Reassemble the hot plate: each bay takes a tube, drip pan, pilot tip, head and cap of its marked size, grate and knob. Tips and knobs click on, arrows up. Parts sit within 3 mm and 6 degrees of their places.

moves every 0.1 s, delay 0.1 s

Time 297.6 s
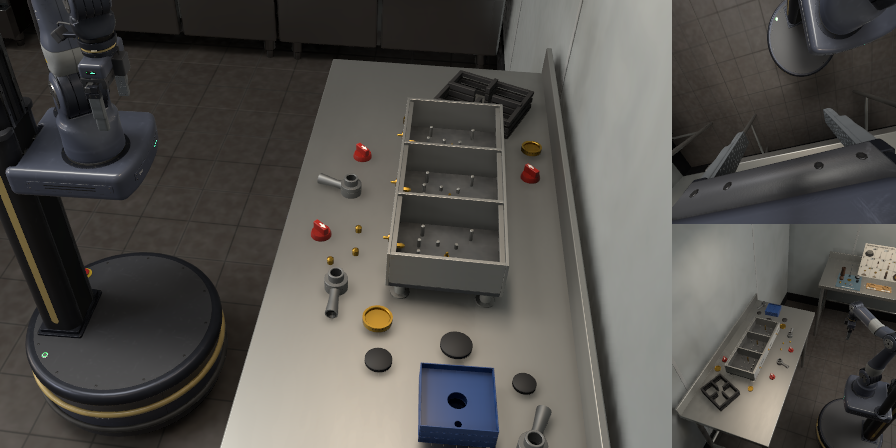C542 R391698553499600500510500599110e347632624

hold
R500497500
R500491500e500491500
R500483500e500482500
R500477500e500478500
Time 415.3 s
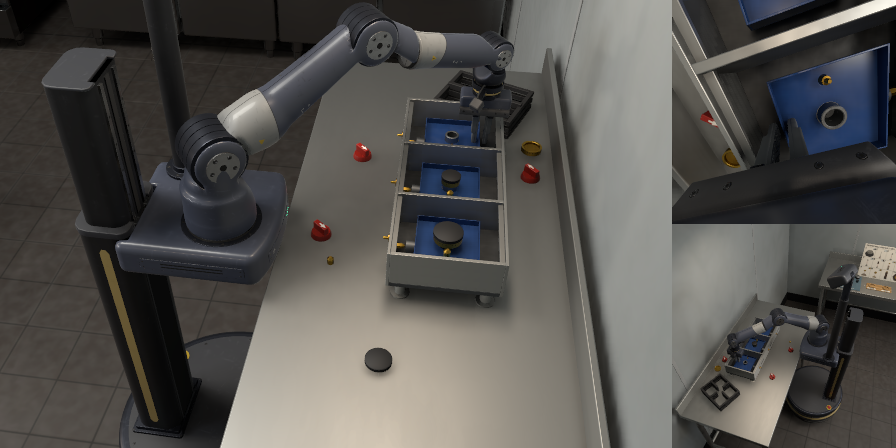C542 R584755605500600499401500514014e513666569

R498460499
R499455499
R499462499
R499477499
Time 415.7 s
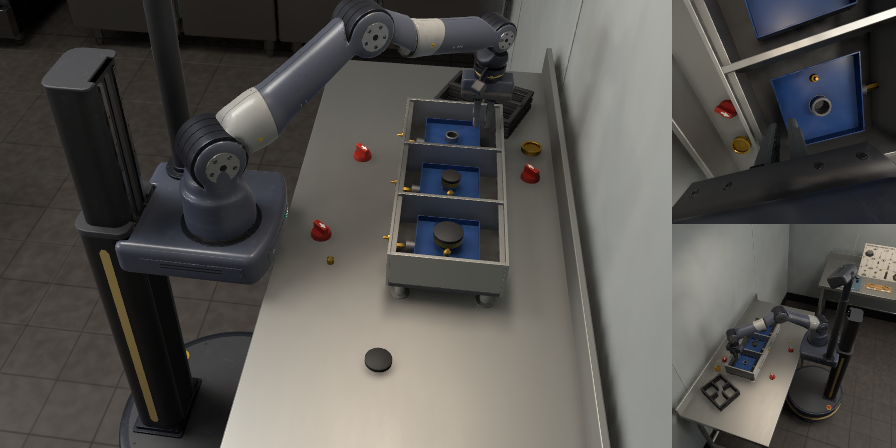C542 R583742605500600499401500514014e511661568

hold
hold
hold
hold
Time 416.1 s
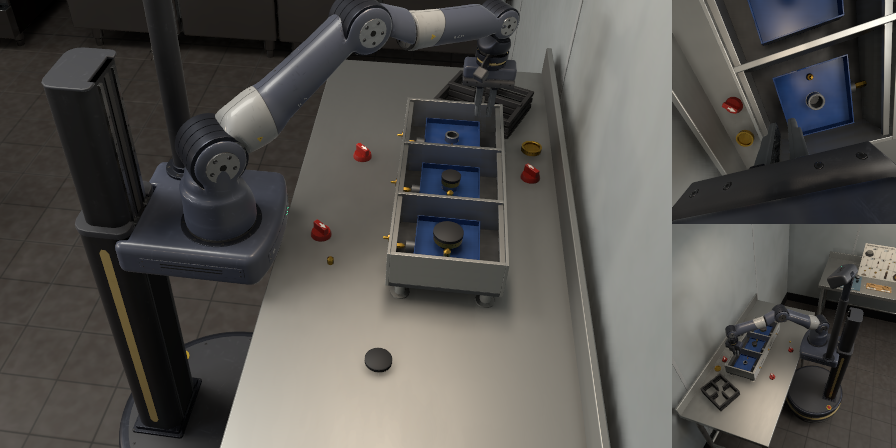C542 R583737605500600499401500514014e510659567

B499506500
B497516500
R499499502 B495528500
B493539500
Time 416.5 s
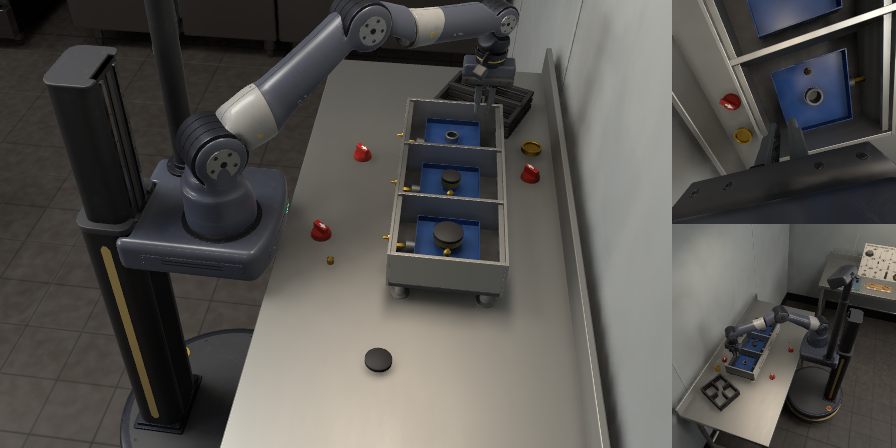C542 R583737609500600499401500514014e510659570

B492548500
B491555500
B490559500
B489561500
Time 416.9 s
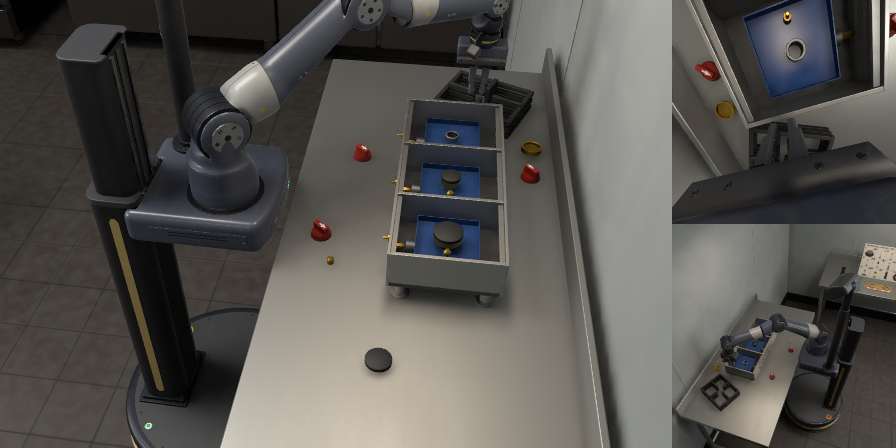C542 R583737632500600499401500514014e509659591

B489564500
B489562500
B490557500
B490553500
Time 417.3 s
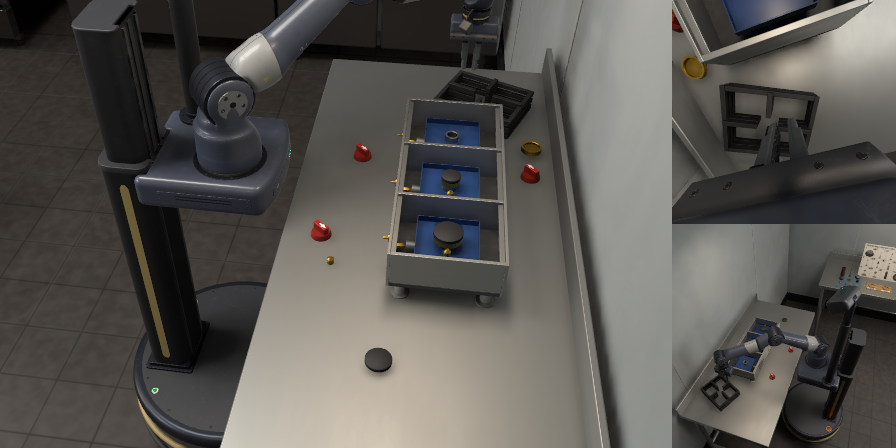C542 R582736663500600499401500515014e509659625

B492544501
B494536500
B496525500
B498514500
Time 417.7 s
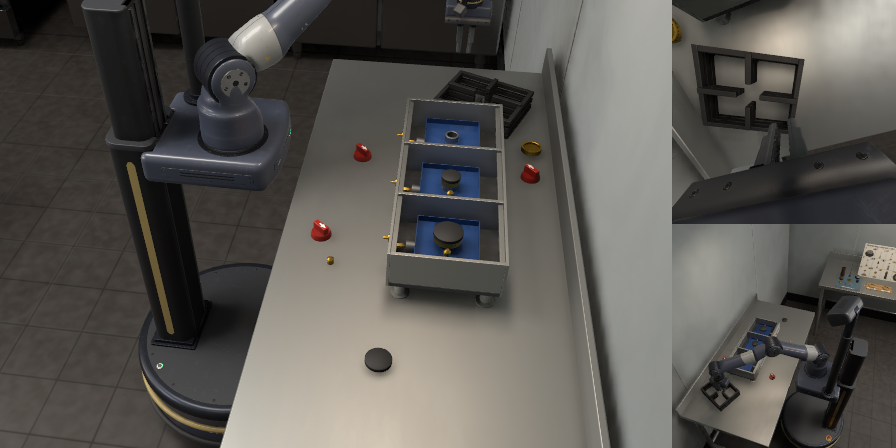C542 R582737680500600499401500514014e508659642

B503504500
B515499500
B530499500
B543500500
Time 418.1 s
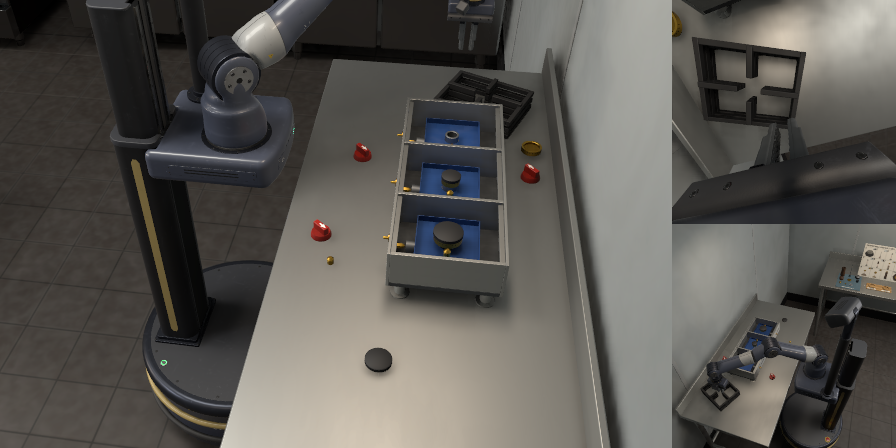C542 R587736679500600499401500514014e514659642

B548501500
B544501500
B532500500
B515500500
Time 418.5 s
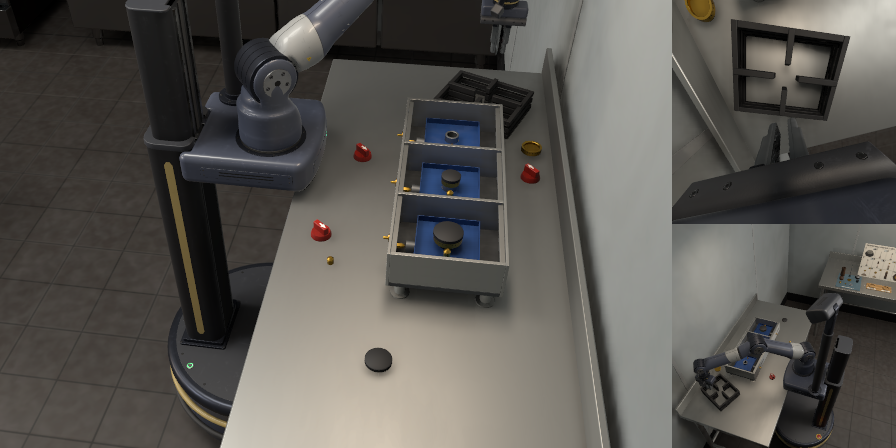C542 R607737677499600499401500514014e533659639

R496497499
hold
hold
hold
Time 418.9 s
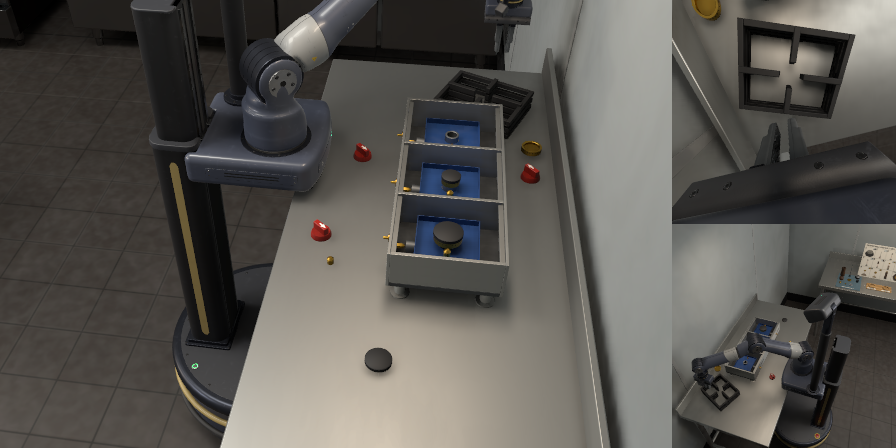C542 R607736677500600499401500514014e533659639

hold
hold
hold
R496505497500506500520
R493512494500511500500
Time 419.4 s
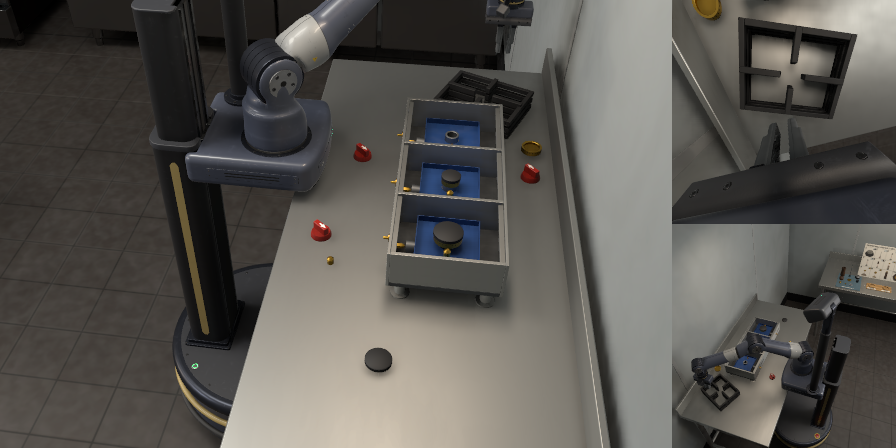C542 R607737677500600499401500514014e533659639

R492516492500514500500
R492517492501516499500
R491519492501517499500
R491519492500515500500
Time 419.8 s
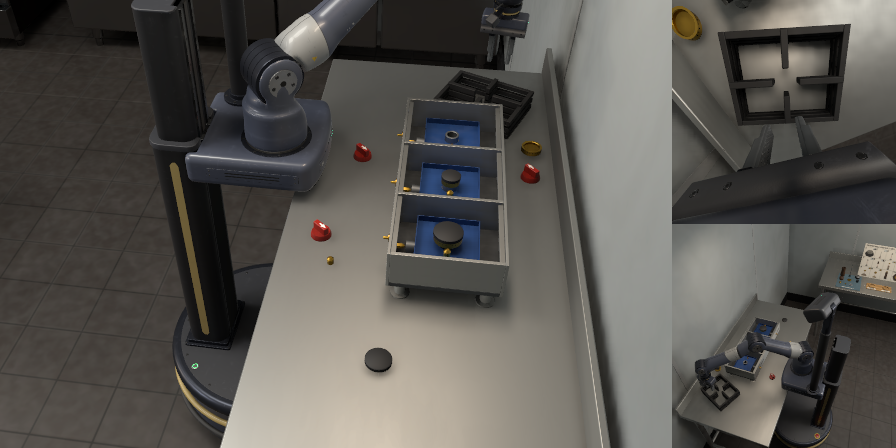C542 R604744674500600499406500534034e533657638

R493523494500512500500
R495524495500509500500
R496515497500505500500
hold
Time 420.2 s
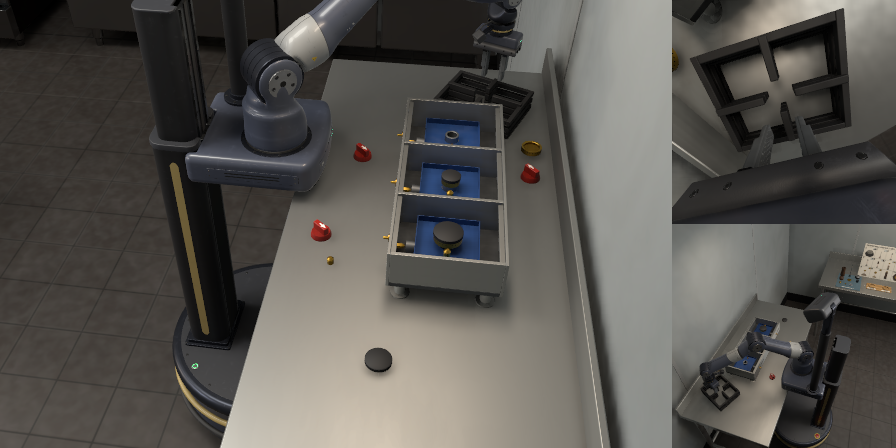C542 R601755671500600499415500552034e533658638

hold
hold
hold
hold
R499508500
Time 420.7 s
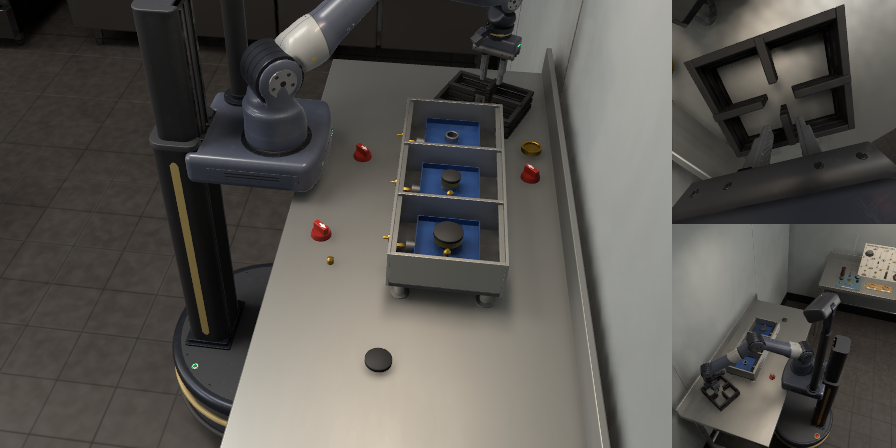C542 R601755671500600499415500553034e533658638

R499516500
R499519500
R499516500
R499510500
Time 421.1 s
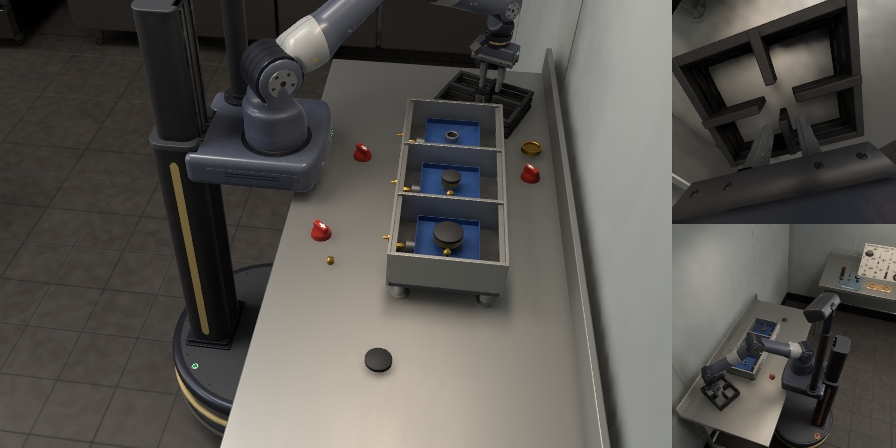C542 R601763672500600499415500553034e535662639

hold
hold
R499499499500500499466
hold
hold
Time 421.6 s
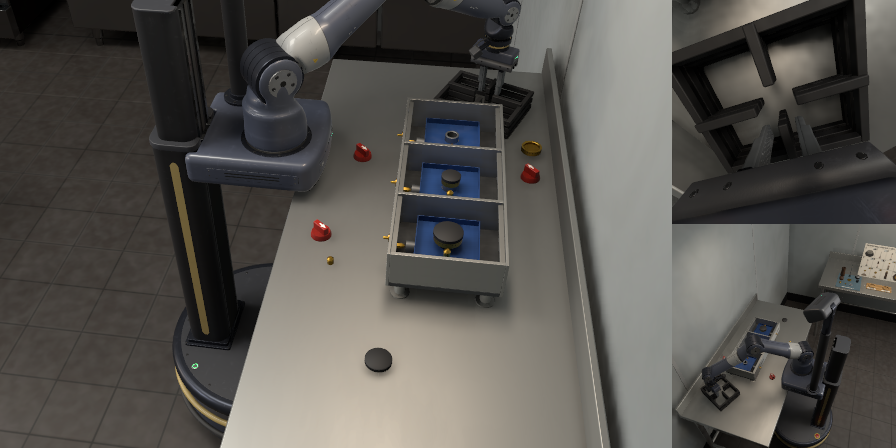C542 R601764672501600499415501553026e535662639

hold
hold
hold
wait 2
R499479498
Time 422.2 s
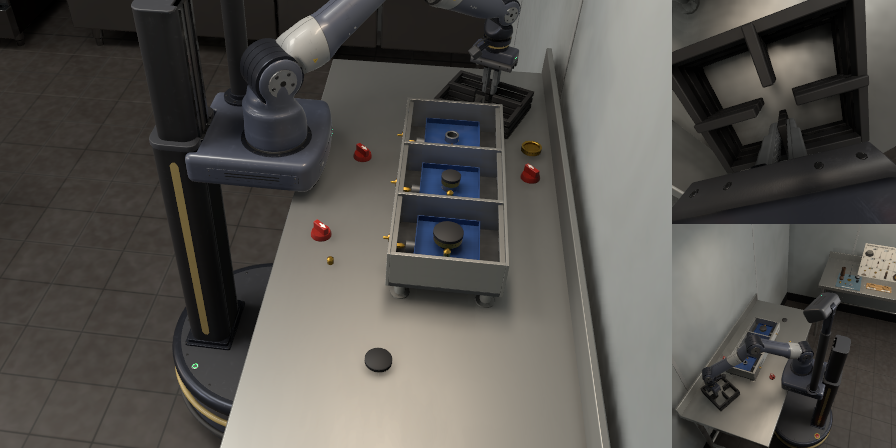C542 R601764672501600499415501553012e535662639

R498459495
R494446487500499500500
R490445478499497501500
R486455466499496501500
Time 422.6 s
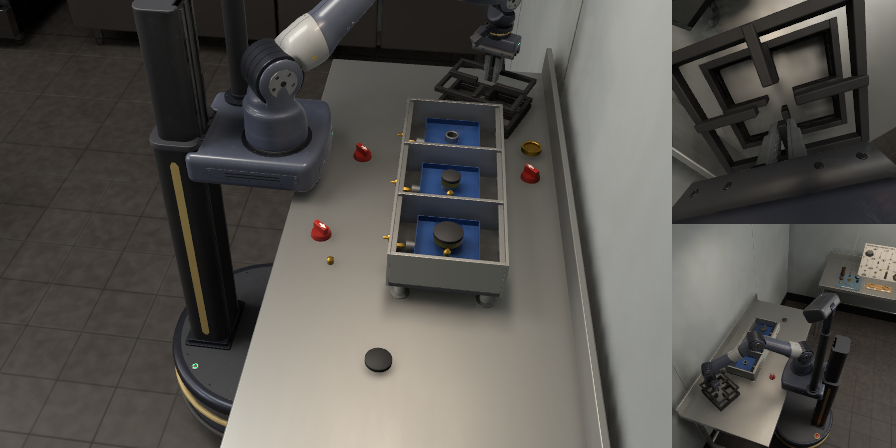C542 R600748668501600500414501552012e529650634

R483469456499495500500
R480482449499494500500
R480489449499495501500
R479493448499495501500
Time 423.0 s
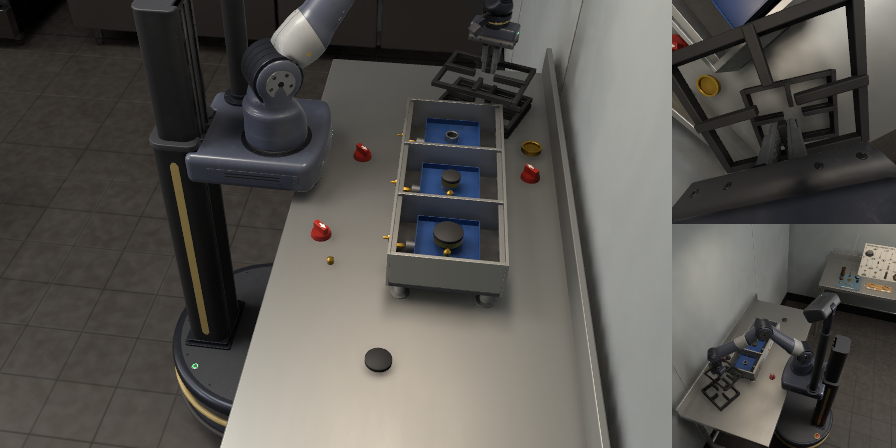C542 R594738652501600501411501545012e522639625

R479493447498494500500
R479493446498494501500
R479494448499495501500
R479494447499495501500
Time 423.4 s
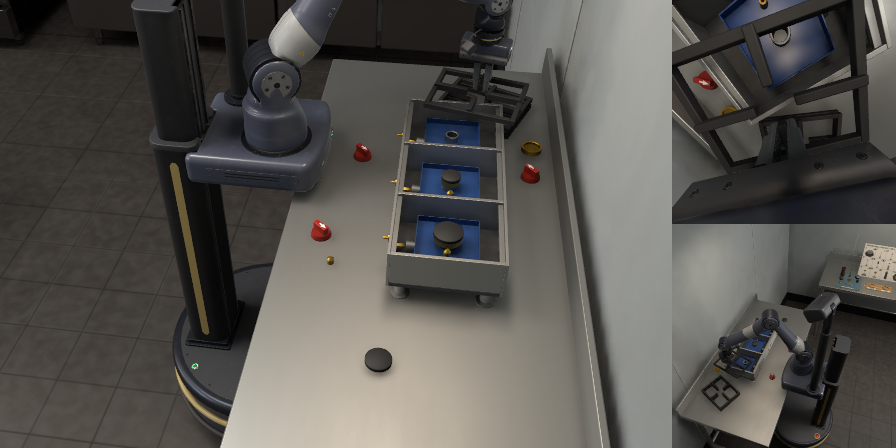C542 R585736629501600501407501537012e515630614

R479493448498494500500
R479494447498494500500
R480494448499495501500
R480494448499495501500
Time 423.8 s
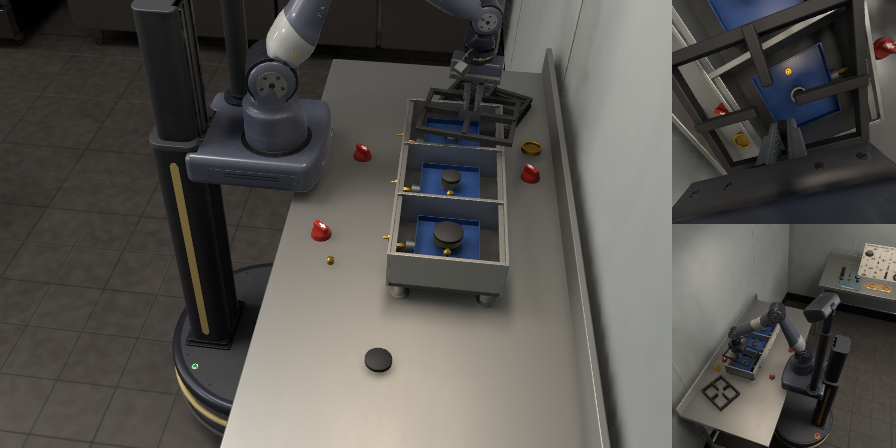C542 R575735603501600501404501527012e506624602

R480494448498494500500
R479494448498494500500
R480496450498495500500
R485507460498496500500
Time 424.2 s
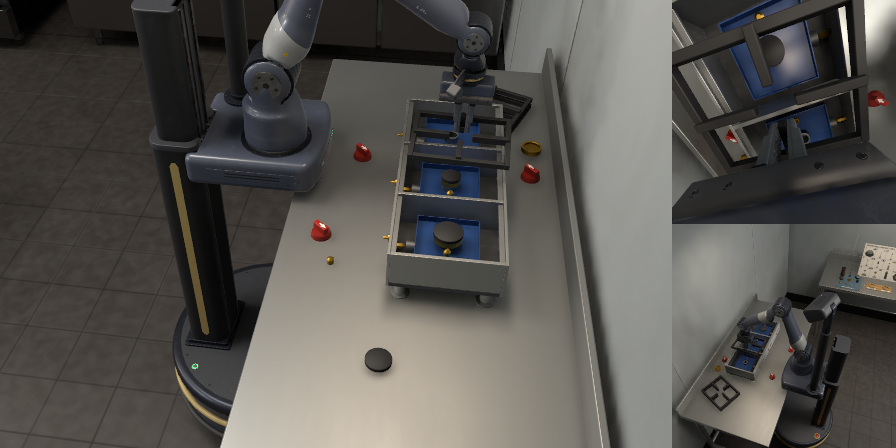C542 R566734581501600501402500518012e500622594

R490515473
R495512487499499501500
hold
hold
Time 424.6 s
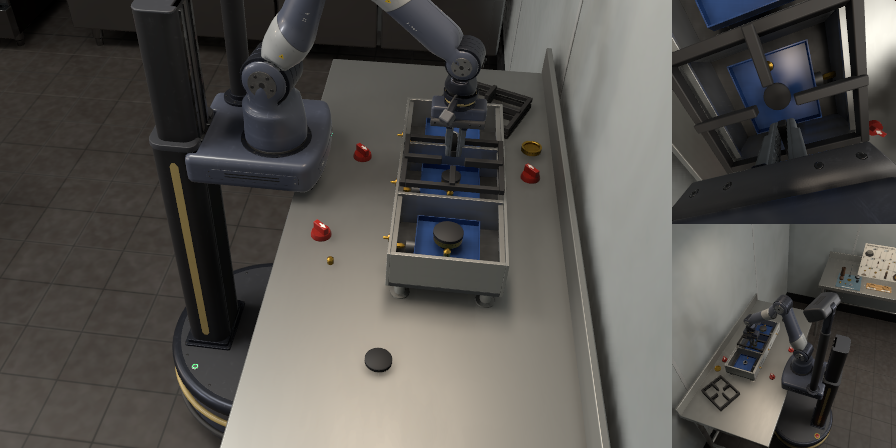C542 R562740571500600501401500514012e502623590

R499496500498500500500
hold
R499497499498500500500
hold
